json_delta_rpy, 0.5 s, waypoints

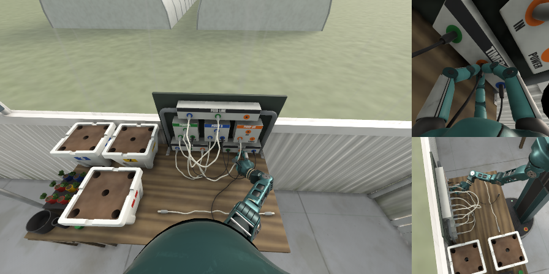R 600 -275 830, 97 -10 -22, -2 -94 33, 5, tips 0 -9 151, 10 6 151, -10 6 151. Base. Camera 104 -7 1555, 67 -7 -74, -10 -100 0

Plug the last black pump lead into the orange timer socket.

{"arm": {"position": {"x": 13.2, "y": -3.4, "z": 3.1}, "rotation": {"roll": -0.3, "pitch": -0.3, "yaw": -0.2}, "grip": 0.35, "thumb": {"thumb_x": 0.0, "thumb_y": 36.7, "thumb_z": -30.5}, "index": {"index_x": -42.7, "index_y": -24.8, "index_z": -48.2}, "middle": {"middle_x": 42.2, "middle_y": -24.5, "middle_z": -48.6}}, "base": {"forward": 0.7, "left": 0.0, "turn_left": 0.0}}
